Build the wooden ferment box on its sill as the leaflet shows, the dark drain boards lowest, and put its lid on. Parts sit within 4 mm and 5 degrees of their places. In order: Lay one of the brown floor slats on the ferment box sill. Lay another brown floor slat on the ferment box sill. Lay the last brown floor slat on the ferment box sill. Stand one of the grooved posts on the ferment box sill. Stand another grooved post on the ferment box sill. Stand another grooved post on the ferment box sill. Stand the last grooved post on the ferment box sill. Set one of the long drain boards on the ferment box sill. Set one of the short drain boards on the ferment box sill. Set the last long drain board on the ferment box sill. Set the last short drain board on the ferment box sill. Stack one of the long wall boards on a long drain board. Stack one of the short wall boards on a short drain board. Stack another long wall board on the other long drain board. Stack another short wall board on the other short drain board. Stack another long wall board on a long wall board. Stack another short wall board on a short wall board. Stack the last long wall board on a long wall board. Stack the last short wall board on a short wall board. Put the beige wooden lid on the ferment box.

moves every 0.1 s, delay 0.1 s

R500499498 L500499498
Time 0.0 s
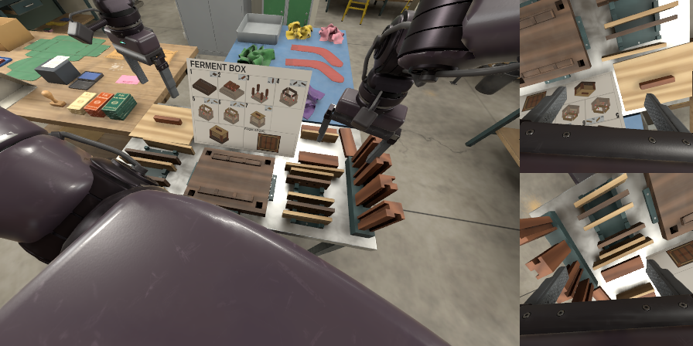C559 R553585316500600500415500552110e569485240 L434574359500600500415501552110e411495287 E532559

B501503505
B502511516
B504521532
B505530546
R495500502 B507538557
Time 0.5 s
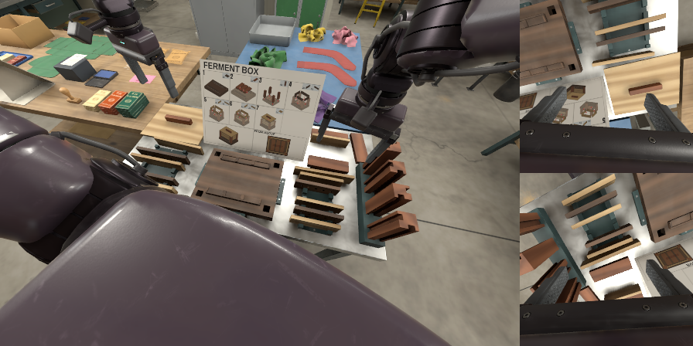C559 R552585316499600500415499552110e568485238 L433573359500600500415500552110e412495288 E532559

B507543565
B507545568
B507544567
B506540562
B505535554
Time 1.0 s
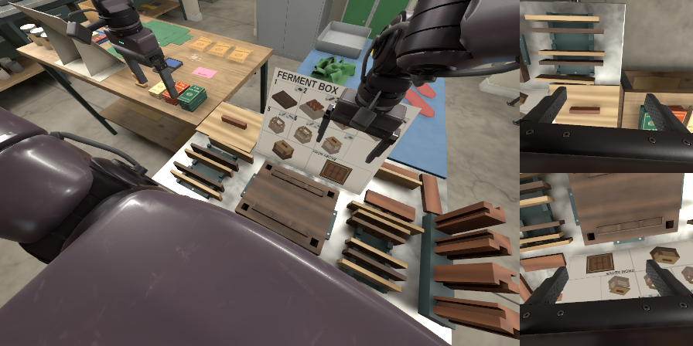C559 R553585315500600500415500552110e571485235 L434574359501600499415501552110e415495286 E532559

B505527542
B504518528
B502508513
hold
hold
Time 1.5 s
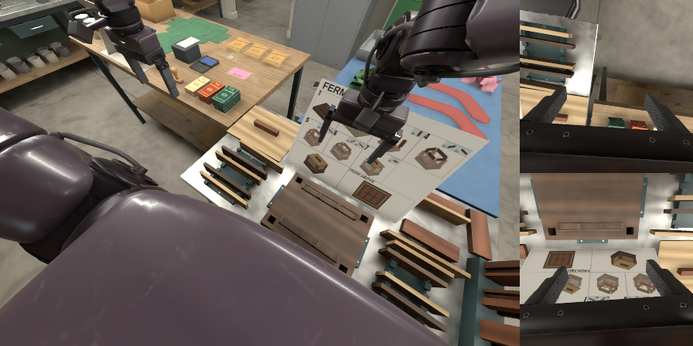C559 R554585315500600500415500552110e570485238 L435574358501600499415501553110e413495285 E532559

hold
hold
hold
hold
hold
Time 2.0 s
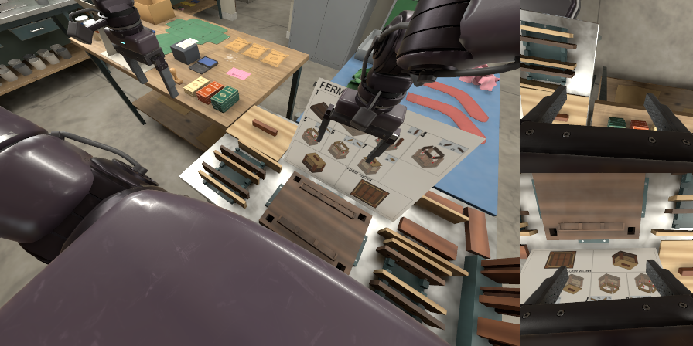C559 R553585316500600500415500552110e569485240 L434574359501600499415501552110e412495286 E532559

hold
hold
E499500
E486498
E459495
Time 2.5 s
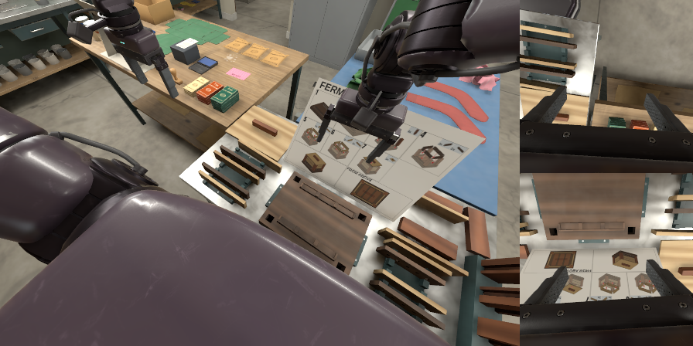C559 R553585316500600500414500552110e568485240 L433574359500600499415501552110e411495286 E531559

E427491
E404488
E400487
E417489
E449494
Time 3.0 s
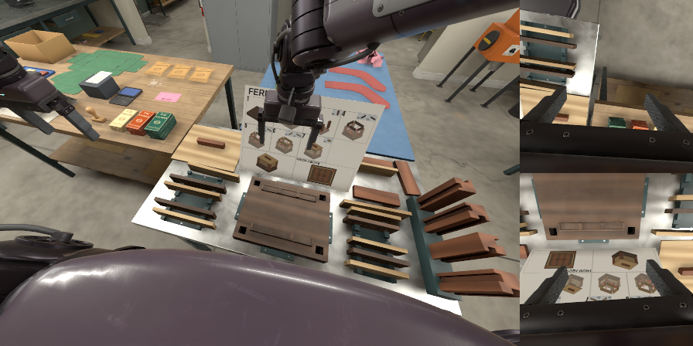C556 R514586328500600500401500512110e560486266 L388575318501600500401501513110e397496243 E507556

hold
hold
hold
hold
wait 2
R508503499500504500500
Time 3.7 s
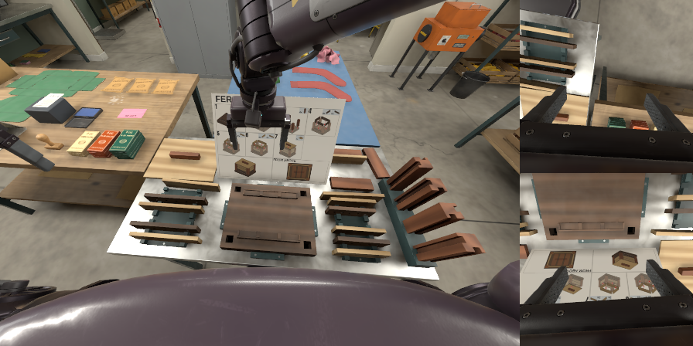C555 R502586329500600500400500500110e555486272 L378575303501600500400501500110e397496229 E500555

R518507500500509500460
R532514501500516500460
R545520502500523500460e531507511
R553524502500528500500e545516519
R556526502500529500500e555526522
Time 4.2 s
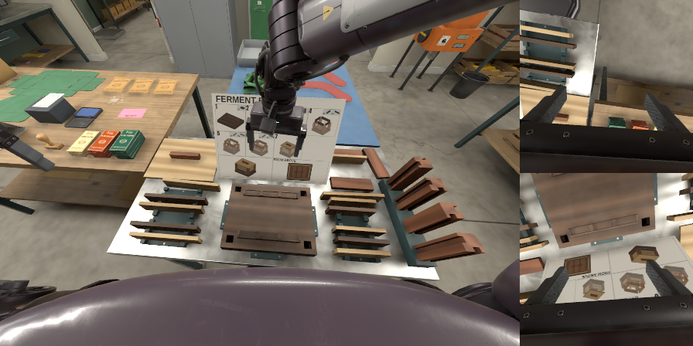C555 R515592330500600500403500524109e564488275 L378575303501600500400501500110e397496230 E500555

R556526503500530500468e557533520
R556525503500530499500e556539515
R556525502501530499500e555544509
R557526502501530499500e552545502
R557526502500530500500e545544496
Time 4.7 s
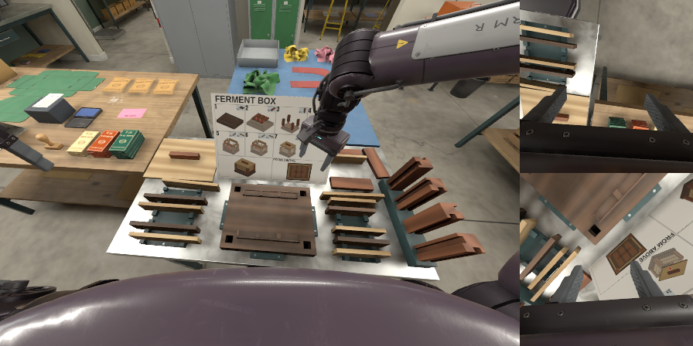C555 R545607331500600500432500573062e596507283 L377575303501600500400501500110e396496229 E500555

R557526502500530500500e536536490
R557526503500530499500e528528487
R554525503500529499500e525529486
R549523502500526500500
R541520502501522500500
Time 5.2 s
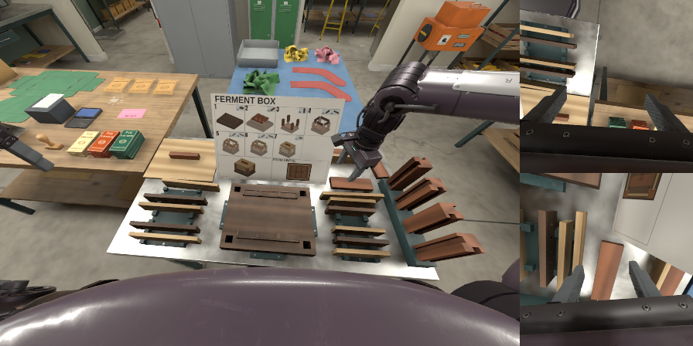C555 R577622333500600499484501599062e617527277 L377575303501600500400501500110e396496229 E500555

R526516501501514499500e507513496
R512512500500506499500e504514501
R503507500500502500500
hold
hold
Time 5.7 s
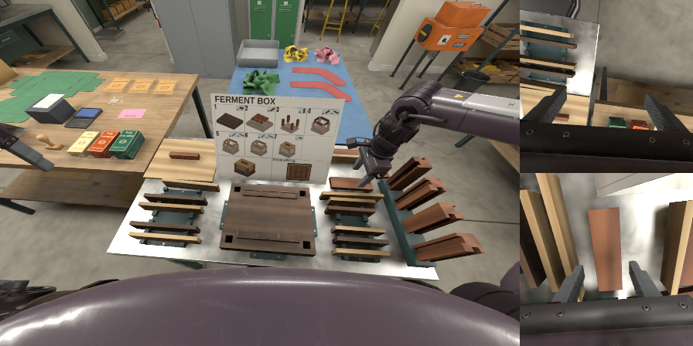C555 R589630334500600499507501600062e622535273 L377575303501600500400501500110e396497229 E500555

hold
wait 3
R500499499
R500498498
hold
hold
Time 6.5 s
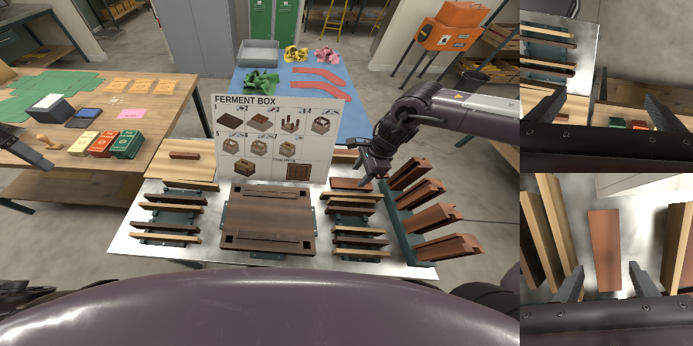C555 R589630334500600500507500600062e622535273 L377575303501600500400501500110e396496229 E500555

hold
R500506500
R500514500
R500522499
R499527499e498515508
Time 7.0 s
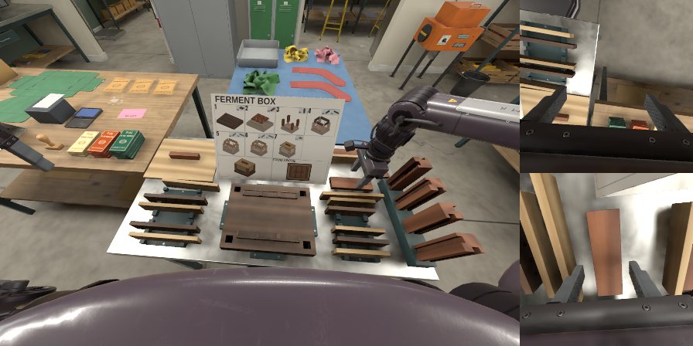C555 R589634335500600500507500600062e622536274 L377575303501600500400501500110e396497229 E500555

R499524499e499516507
R500516500e499512505
R501508499
hold
R500499499
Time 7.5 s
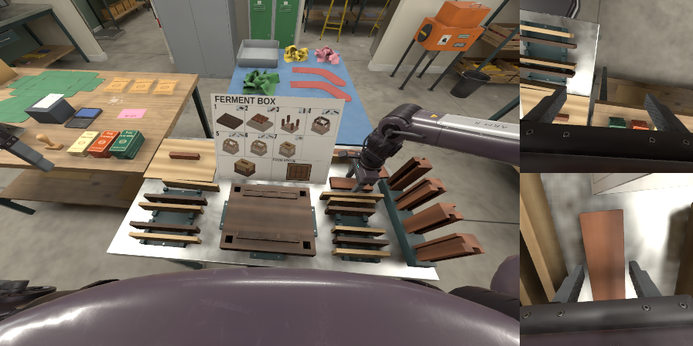C555 R589644334500600500507500600062e621542276 L377575303501600500400501500110e396497229 E500555

R500499499500500500460
R500499499500500500460
R500499499501500500460
hold
R500499499500500500460
R500499499500500500490
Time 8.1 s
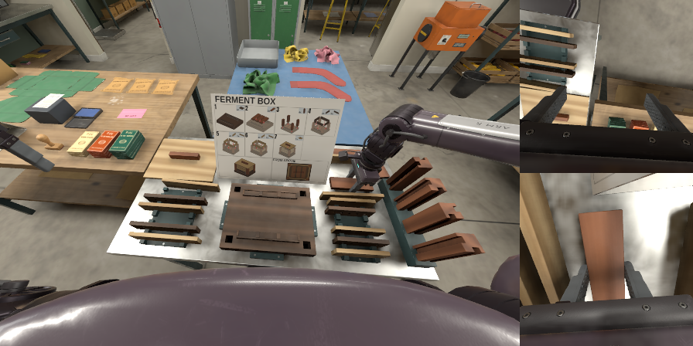C555 R589644334500600500507500600047e622542276 L377575303501600500400501500110e396497229 E500555

R500499499500500500490
R500499499500500500490
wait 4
R500492499
R500481499
R498466498500502500500
R494454496500504500500
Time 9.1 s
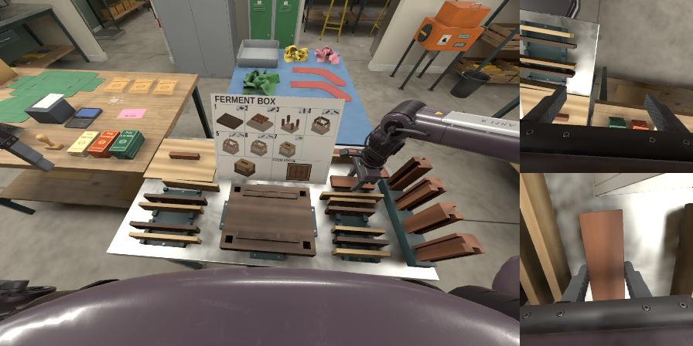C555 R589640334500600500507500600047e622541275 L377575303501600500400501500110e396496229 E500555

R483452493500508500500
R471458490499514500500e493480504
R458470486499520500500e487478511
R448482482500524500500e483476514
R444491480500527500500e480481519
